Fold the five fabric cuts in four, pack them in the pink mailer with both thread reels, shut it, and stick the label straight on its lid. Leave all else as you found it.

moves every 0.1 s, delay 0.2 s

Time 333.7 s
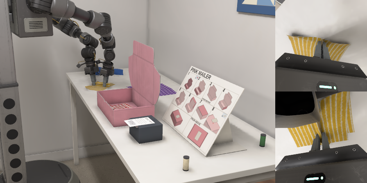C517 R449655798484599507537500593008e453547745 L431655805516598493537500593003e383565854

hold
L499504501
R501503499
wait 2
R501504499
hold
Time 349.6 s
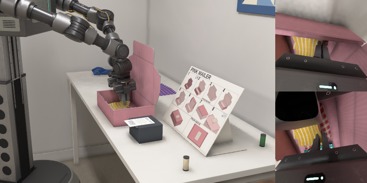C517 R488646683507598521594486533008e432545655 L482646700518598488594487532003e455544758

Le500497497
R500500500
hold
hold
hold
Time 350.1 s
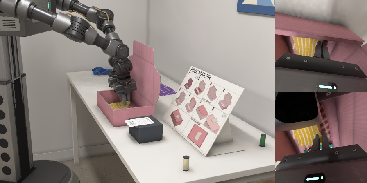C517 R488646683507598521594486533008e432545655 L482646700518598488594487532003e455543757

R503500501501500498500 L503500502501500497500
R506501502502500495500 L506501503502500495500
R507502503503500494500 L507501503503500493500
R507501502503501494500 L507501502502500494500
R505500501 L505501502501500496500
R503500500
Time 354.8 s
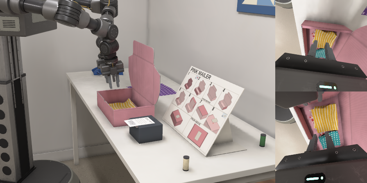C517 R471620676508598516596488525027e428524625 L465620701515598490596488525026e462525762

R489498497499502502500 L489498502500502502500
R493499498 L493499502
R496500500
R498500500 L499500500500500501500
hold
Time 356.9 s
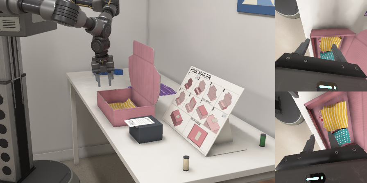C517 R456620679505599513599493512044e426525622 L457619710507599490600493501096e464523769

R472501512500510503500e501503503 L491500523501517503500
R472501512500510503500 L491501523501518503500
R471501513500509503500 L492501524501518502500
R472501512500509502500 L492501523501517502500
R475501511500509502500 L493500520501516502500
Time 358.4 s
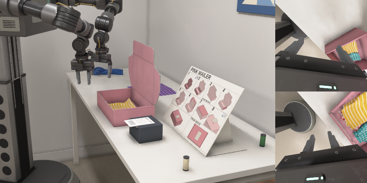C517 R432620689502599512598500482044e427530625 L450620730496600493586500450110e467521786

B500500528
R501499502 L500500502 B500500543
Le500497498 B500500555
R500500503 B500500563
L500499501 B500500570
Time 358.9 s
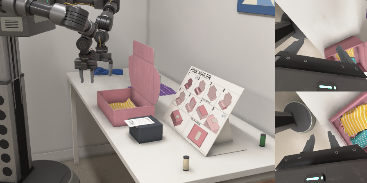C517 R437620701501599512600500494044e439530636 L449620743497600492592500461110e460520800

R499500500 B500500572
L500499500 B500500571
B500500568
B500500560
B500500552
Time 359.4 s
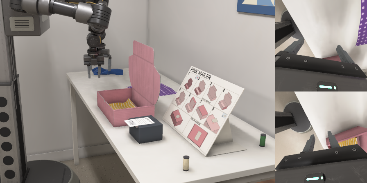C517 R442620727498599511598500521044e461530665 L443620771499600492599500486110e438520829

B500500539
B500500525
L500500498
R500500498 L501500498
L501500498
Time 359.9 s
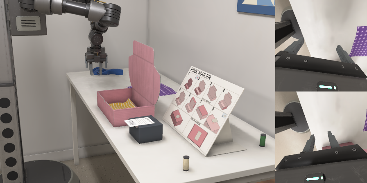C517 R442620741496599511594500533044e469530681 L437620784500600491600500499110e425520841

hold
hold
hold
L501500500500501500500
L504500500501503499500
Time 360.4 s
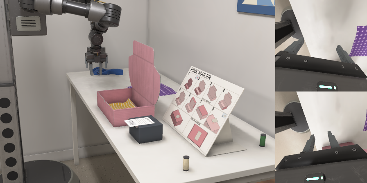C517 R442620740496599511595500533044e469530681 L438620783500600492600500498110e426520840

L508501500501505498500
L511501501502507497500
L515502501503510496500
L519503501504513495500
L523505501505515495500
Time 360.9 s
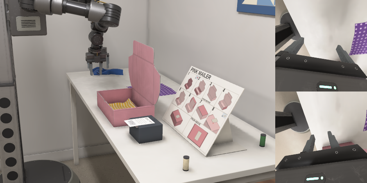C517 R442620740496599511595500533044e469530681 L443621784504600495599496486110e427519838

L526507501506516494500
L527508501506517494500
L528509500506518494500
L528509500506518494500
L529510500507518494500e506501479
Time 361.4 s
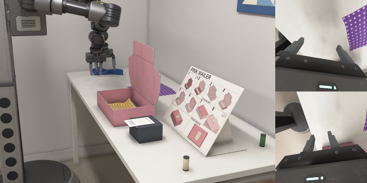C517 R442620740496599511595500533044e469530681 L455624784511599501591490460110e430519830

L529510500507517494500
L530511499507517493500e504508481
L530512499507517493500e502514485
L530513500507517494500e500519488
L529514499508517494500e499522488
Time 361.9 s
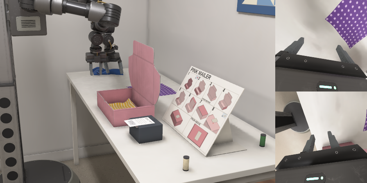C517 R442620740496599511595500533044e469530681 L471630783524597508571488431110e432523820

L530515499508517494500e499523485
L531518497509517494500e498524482
L532518497509516494500e497525480
L529519497508515494500e496526481
L526517498507513494500e495524484
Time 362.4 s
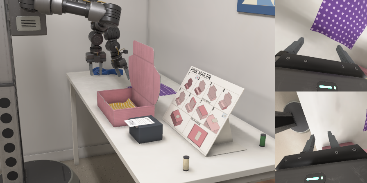C517 R442620740496599511595500533044e469530681 L485638783535593513550493414110e431534811

L520515498506510495500e495522485
L516511498505508496500e495519488
L511507499503506497500e496514494
L507506499502504499500e496511497
Le498506498
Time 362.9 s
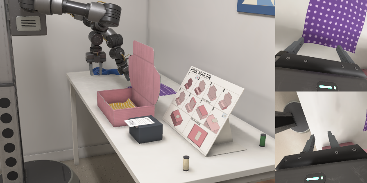C517 R442620740496599511595500533044e469530681 L495645782544589515534499406110e429544805

hold
L500499500500500499500
hold
hold
hold
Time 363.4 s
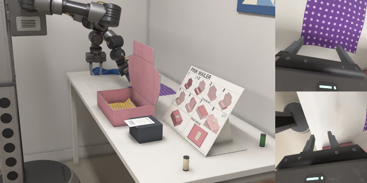C517 R442620740496599511595500533044e469530681 L496645782545588515532500405110e429546804

L504507501
L509516502e492519485
L511521502e489526476
L510519502e489525473
L506511501e493515482
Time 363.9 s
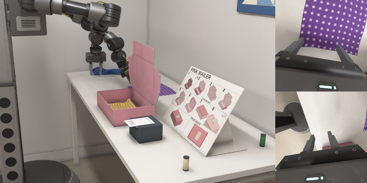C517 R442620740496599511595500533044e469530681 L499650782544588515532500405110e426552799

L502505501
hold
hold
hold
hold
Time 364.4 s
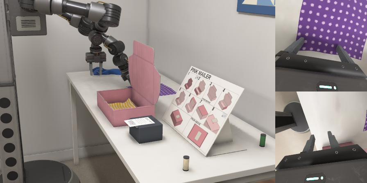C517 R442620740496599511595500533044e469530681 L500653783544588515532500405110e424555794

hold
L500501500
hold
hold
L500501500
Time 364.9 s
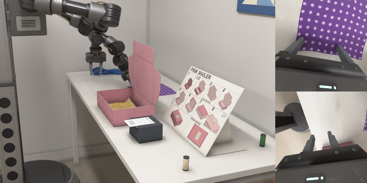C517 R442620740496599511595500533044e469530681 L500654783544588515532500405110e424556794

hold
hold
L500501500
hold
L500502500
hold
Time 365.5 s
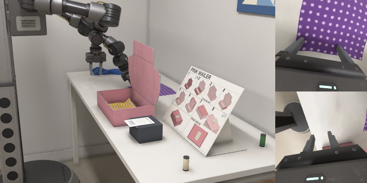C517 R442620740496599511595500533044e469530681 L501654783545588515532500405110e424556793

L499502500
L498502500
L497502500
L495502500
L492502501
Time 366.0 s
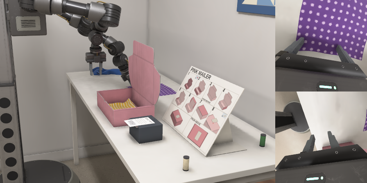C517 R442620740496599511595500533044e469530681 L500654783545588515532500405110e424556794

L488502501
L486502502
L483502502
L480502502
L477502503
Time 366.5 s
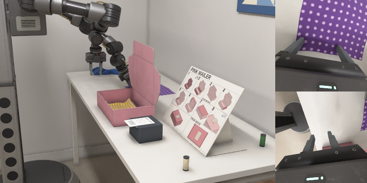C517 R442620740496599511595500533044e469530681 L494654783545588515532500405110e425554803

L475502503
L474502503
L472502502
L472502503
L472502503
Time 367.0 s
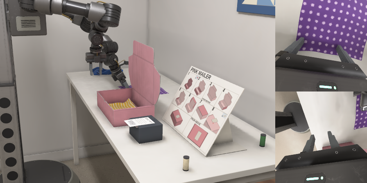C517 R442620740496599511595500533044e469530681 L483654784545588515532500405110e425553815

L472502503
L472502503
L472503503
L472503502
L471502503
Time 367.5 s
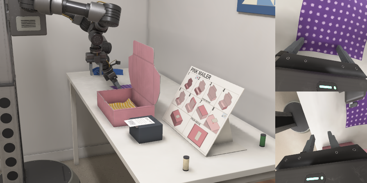C517 R442620740496599511595500533044e469530681 L468654785545588515532500405110e422553823

L471502503
L472502503
L472502502
L472502503
L472502503
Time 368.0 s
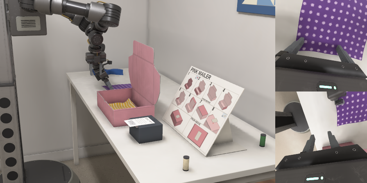C517 R442620740496599511595500533044e469530681 L456654786545588515532500405110e419555829

L472502503
L472502503
L472502503
L472502503
L472502503
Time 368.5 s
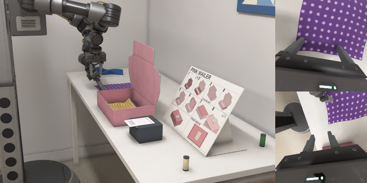C517 R442620740496599511595500533044e469530681 L441654788545588515532500405110e416559833

L473502502
L476502502
L478502502
L481502502
L484502502
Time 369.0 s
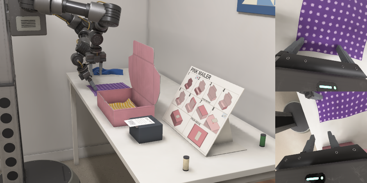C517 R442620740496599511595500533044e469530681 L431654788545588515532500405110e411564835

L487502501
L489502501
L492501501
L494501501
hold
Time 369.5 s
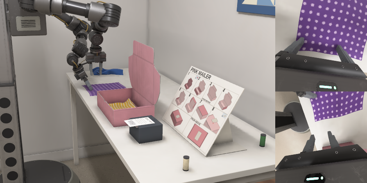C517 R442620740496599511595500533044e469530681 L425654789545588515532500405110e409567836

hold
hold
L499501500500499500490
L499500500500499501490
L500499500500500501490
R501500500 L500497500500500500490
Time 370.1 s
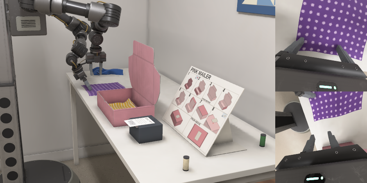C517 R442620740496599511595500533044e469530681 L424654789544588515533500406100e408568835

L500496501500500500460
R501500500 L500494500500500500460
R501500501 L501493500500500501460e505495498
R502501501 L500492499e508493496
R502501501 L500492500500500501460e509492495
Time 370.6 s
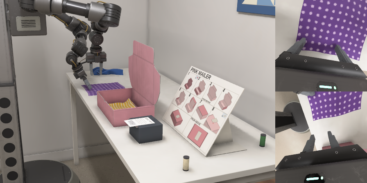C517 R443620740496599511595500533044e469530681 L424651789544589515533500405086e409567835

R502502501 L500492500499499501465e510491495
R502502502 L501492501499498501500e510489497
R502502502 L501492502499497502500e509488498
R503502503 L501493503497495502500e508487502
R503503503 L501493504496493503500e507486505
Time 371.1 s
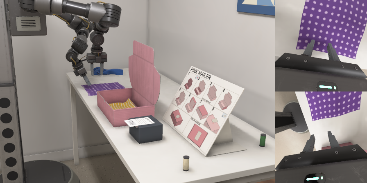C517 R444621741496599511594500533044e469531681 L424647789542590515535499406044e413562833

R503503503499500500500 L503493505495490503500e508483508
R503503503 L504493506494488503500e508479509
R503504504 L504493508493486503500e507478511
R503504504 L504493509493485503500e506478513
R504504504 L504494509492484504500e501482516
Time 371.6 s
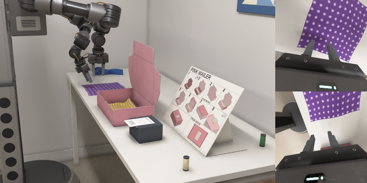C517 R445623742496599510594500533044e468531683 L426644792535593513551493414044e417553837

R504504504 L505495509492483504500e496488519
R504504504 L506495509492483504500
R504505505499500499500 L506495509492482503500
R504505505 L506496509493482503500
R504506506 L506498509494483503500
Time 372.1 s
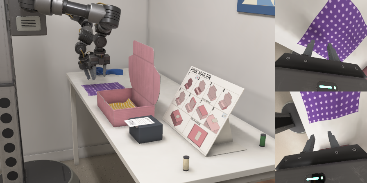C517 R448625745497600509594500533044e468533685 L429641797525596509576486437044e415547846

R505507506499500500500 L506499508495484503500
R505508507 L506499507495484503500
R505508507499500499500 L505500507495484503500
R505508508499499499500 L505500507496484503500
R505509509 L505501507496485503500
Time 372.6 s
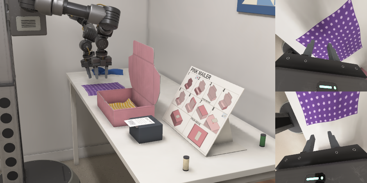C517 R450629748497600508594500533044e467535689 L432641801518598506591486462044e412546852

R505510509499500500500 L506501506497485503500
R505511510498500500500 L506502506497484503500
R506510510498499499500 L506502505497484503500
R506511511 L506502506497484503500
R505512511499499499500 L505503506497484503500
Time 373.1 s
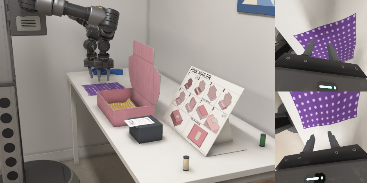C517 R453634752498600505594500534044e465537696 L434642804512599505598489487044e411547853

R505512511499499499500 L506503506497484503500e499499502
R506512511498500499500 L506504505497485503500
R506511511498500499500 L507504505497486503500
R505510510 L505504504498486503500
R504509509499499499500 L505503504498487503500
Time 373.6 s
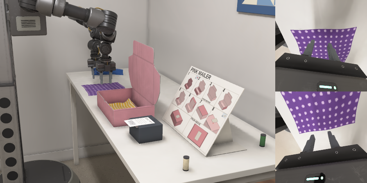C517 R456640758499600502594500535044e462541703 L437643806505600502599494513044e410547854

R504509507 L504503503499489502500
R503508506499499499500 L504503502499491502500
R503506506 L503503502499493502500
R502505506 L503503502499494501500
R502504504499500500500 L502502502500495501500
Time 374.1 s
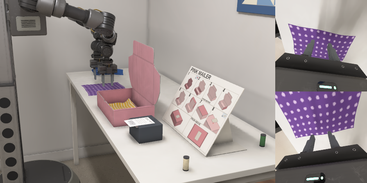C517 R457644762500600501593500536044e459543709 L440645808501600500595499531044e410548854

R501503503 L501501500500496501500
L501501500
L500501500
R500500500
hold
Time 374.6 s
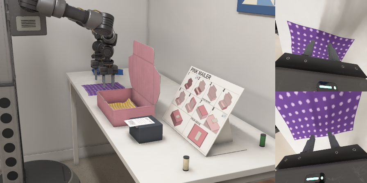C517 R458645763500600500593500536044e458544711 L440646809500600500593500537044e410549853

hold
R500509500 L501507501
R500518500 L502515502500501500500
R500523500500501500500 L502521503
R501520500 L502519503500502499500
R500513500500501499500 L501513502
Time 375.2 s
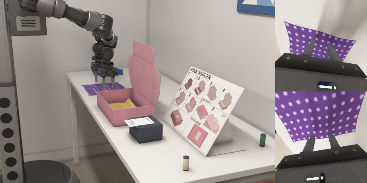C517 R458652763500600500594501535044e456548712 L441652809499600500593501536044e409552852

hold
hold
hold
hold
L500500500
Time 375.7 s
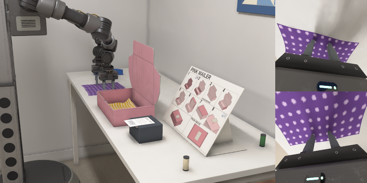C517 R458654763500600500594500535044e454550713 L441654810500600500594500535044e409554851

R500501500 L500501500
R500502500 L499503500
R500503500
R500503500 L500503500
R500503500 L500503500
R500503500 L500503500
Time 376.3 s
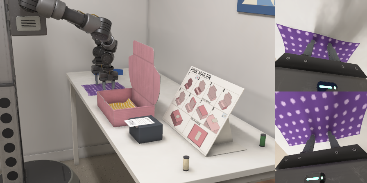C517 R458655763500600500594500535044e454551713 L441655810500600500594500535044e408554851

L500504500
hold
hold
R500503500500500500495 L500503500500500500495
hold
R500502500500500500495
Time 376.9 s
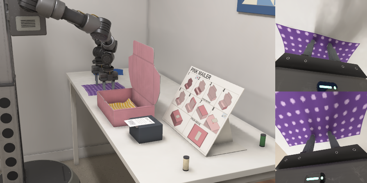C517 R458655763500600500594500535041e454551714 L441655810500600500594500535044e409554851

R500502500501500500495 L500503500500500500495
R501502500501500500495 L500502500
R501503500500500500495 L500502500500500500495
R501503500500500500495
R500502500500500500495 L500503500500500500495
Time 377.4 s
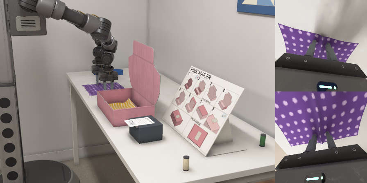C517 R458655763500600500594500535029e454551713 L441655810500600500594500535029e409554851

R500502500500500500495
R501502500500500500495 L500503500500500500495
R501503500500500500495
R501503500500501500495 L500503500500500500495
R500503500500501500495
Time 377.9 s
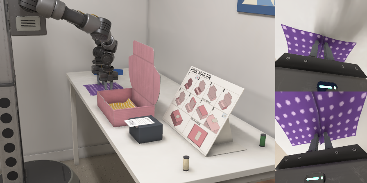C517 R458655763500600500594500535014e454551713 L441655810500600500594500535015e409554851

R500502500500500500495 L500503500500500500495
hold
R501503500500500500497 L500503501500500500497
hold
R500503500500500500497 L500502501500500500497
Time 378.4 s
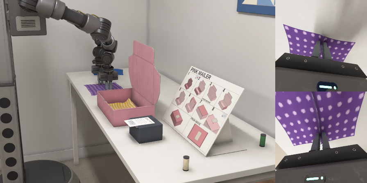C517 R458655763500600500594500535003e454551713 L441655809500600500594500535004e409554851

hold
L499503500
R500502499
hold
R501502500500500500504 L500503500500500501504
R501503500
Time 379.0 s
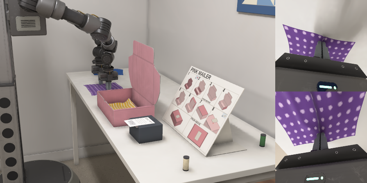C517 R458655763500600500594500535002e454551713 L441655810501600500594499535002e408554851

L499503500500500500500
hold
R500502500
hold
hold
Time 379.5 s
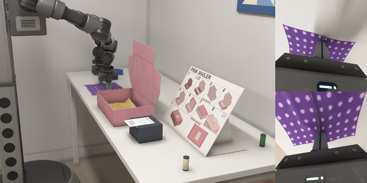C517 R458655763500600500594500535002e454551713 L441655810501600500594499535002e408554851

hold
L500502501
R500500500 L500501501
R500498500500501500500 L500499500
R501496500 L499497500
R501492499 L500493500
R500490499 L500490500
R499488499 L500488500500501501500
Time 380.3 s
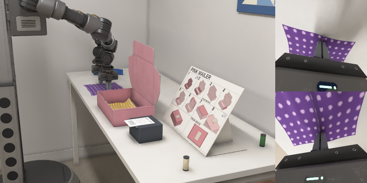C517 R458654763500600500594500534002e455550713 L441654810500600500594500535002e408554851

R500487499 L500487500
R500485500 L501485500
R500483499500501501500 L500483500
R500481499 L501481500500501500500
R500480498500501500500 L502479499
